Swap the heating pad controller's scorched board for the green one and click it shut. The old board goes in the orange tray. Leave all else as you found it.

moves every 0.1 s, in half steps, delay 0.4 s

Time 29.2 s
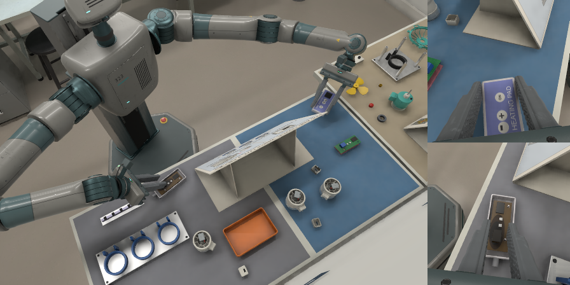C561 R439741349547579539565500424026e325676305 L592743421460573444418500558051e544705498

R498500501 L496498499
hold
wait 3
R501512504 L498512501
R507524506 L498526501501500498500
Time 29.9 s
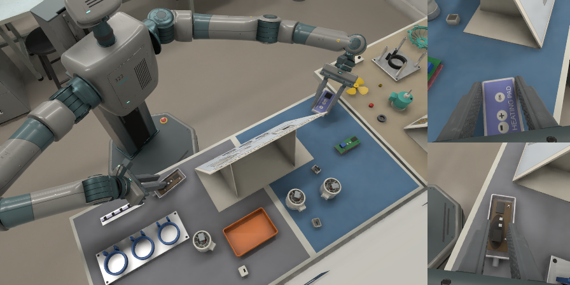C561 R439741349547579539565500424026e325676305 L592743420460573444418500558051e544705498

R508536508502500501500 L498540501
R508540508 L498544501
R507536506 L498538501
R503530505 L498530501
R501518502 L498516501
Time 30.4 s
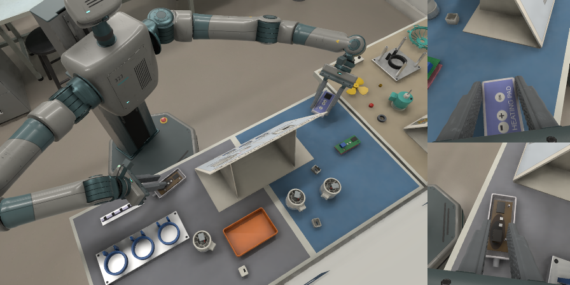C561 R439744350547579539565500424026e326676304 L592746420460573444418500558051e544707498

R499510502 L498508501
R499502502
R499500502500502500474 L498500501500500500515
hold
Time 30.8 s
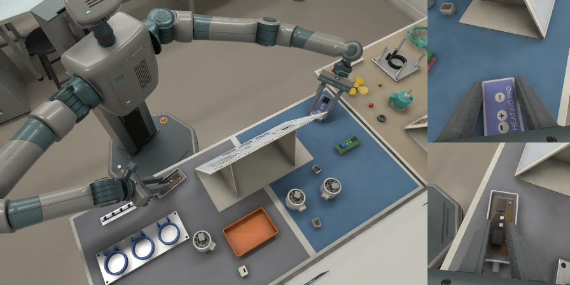C561 R440750350546579540565501424026e329676303 L592752420461573444418500558051e543710499

L498500501500500500500
L498498501
R498496501 L498494501
R498492501 L498478501
